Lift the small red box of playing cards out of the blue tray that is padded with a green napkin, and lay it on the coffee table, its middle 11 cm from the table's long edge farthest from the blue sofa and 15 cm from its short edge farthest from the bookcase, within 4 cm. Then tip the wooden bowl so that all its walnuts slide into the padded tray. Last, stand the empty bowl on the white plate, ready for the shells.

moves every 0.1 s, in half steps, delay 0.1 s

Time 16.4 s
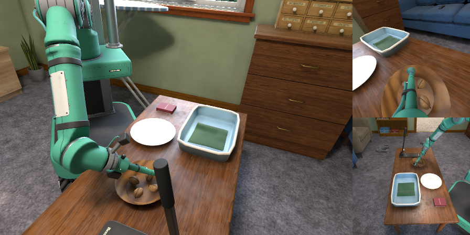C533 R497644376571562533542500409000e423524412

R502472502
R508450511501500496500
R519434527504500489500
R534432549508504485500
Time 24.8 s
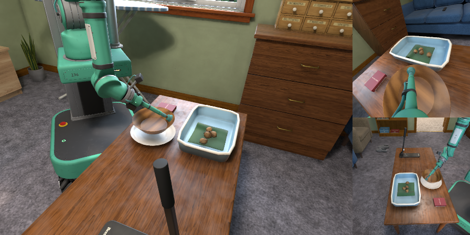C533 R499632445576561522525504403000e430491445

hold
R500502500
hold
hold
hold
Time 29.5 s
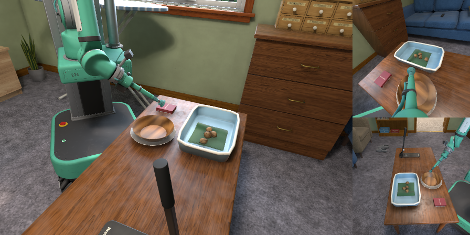C533 R491612443576562520525500403040e419473455

hold
hold
hold
hold
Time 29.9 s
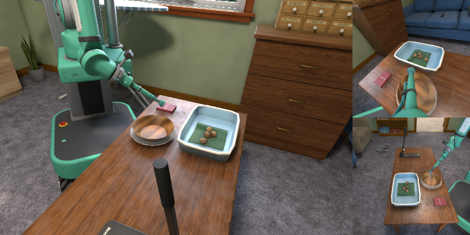C533 R491612443576562520525500403040e419473455

done
